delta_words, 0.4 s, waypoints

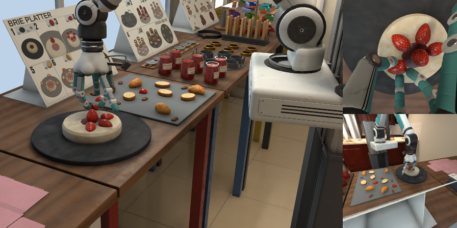R -199 470 1122, 2 99 -16, -93 -4 -37, 24, tips 0 -20 147, 109 -36 133, 12 16 146, -12 15 147, -107 -35 134. Camera 1413, 2 40 92, 100 -4 0

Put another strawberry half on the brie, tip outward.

R down 14 tipaway 0 close 2t500501499i500500500m500499500r500498499l500500500
